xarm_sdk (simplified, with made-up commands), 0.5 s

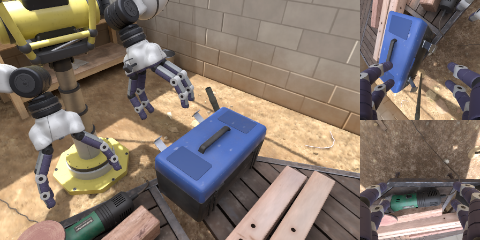R 879 -272 108, 43 3 -90, 10 99 8, 193, tips 29 -109 235, 29 109 234, -29 109 235, -29 -109 235. L 886 77 244, 48 12 -87, -76 -43 -48, 160, tips 29 93 234, 29 -92 234, -29 -92 234, -29 92 234. Camera 1462 -378 749, -58 53 -62, 67 74 1
right.set_servo_cartesian([879.3, -272.3, 108.1, 175.0, 24.8, 172.1])
right.set_gripper_position(812)
right.move_thumb(29.5, -109.1, 234.7)
right.move_index(29.5, 109.2, 234.4)
right.move_middle(-29.5, 108.7, 234.5)
right.move_ring(-29.5, -108.5, 234.7)
left.set_servo_cartesian([885.9, 77.0, 243.6, -150.8, -6.9, -64.3])
left.set_gripper_position(672)
left.move_thumb(29.4, 92.8, 234.3)
left.move_index(29.5, -92.3, 234.4)
left.move_middle(-29.5, -92.3, 234.4)
left.move_ring(-29.5, 92.3, 234.4)

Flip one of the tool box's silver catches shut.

right.set_servo_cartesian([816.3, -289.9, 165.9, 174.9, 27.5, 172.0])
right.set_gripper_position(811)
right.move_thumb(29.5, -108.5, 234.7)
right.move_index(29.5, 108.7, 234.5)
right.move_middle(-29.5, 108.1, 234.6)
right.move_ring(-29.5, -107.9, 234.8)
left.set_servo_cartesian([918.5, 33.2, 222.3, -144.6, -5.1, -77.1])
left.set_gripper_position(674)
left.move_thumb(29.4, 92.9, 234.3)
left.move_index(29.5, -92.7, 234.3)
left.move_middle(-29.5, -92.7, 234.3)
left.move_ring(-29.5, 92.7, 234.3)
